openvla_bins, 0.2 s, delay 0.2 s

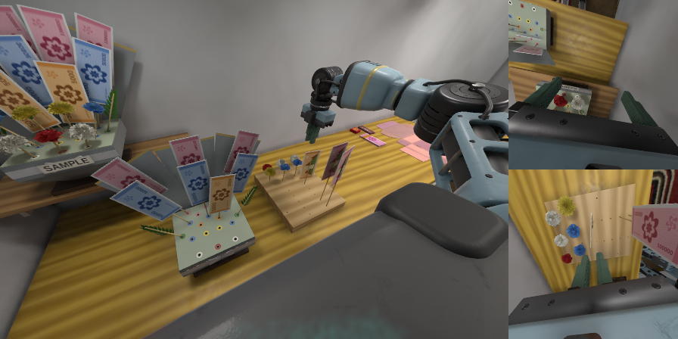R 218 -118 658, -3 76 65, 50 57 -65, 14. L -535 -73 203, 0 75 66, -90 28 -33, 110. Base. Head -26 41. Camera 650, 0 -75 -66

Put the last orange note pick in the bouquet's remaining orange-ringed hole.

135 134 138 129 137 134 31 128 128 128 128 128 128 255 128 128 128 128 128
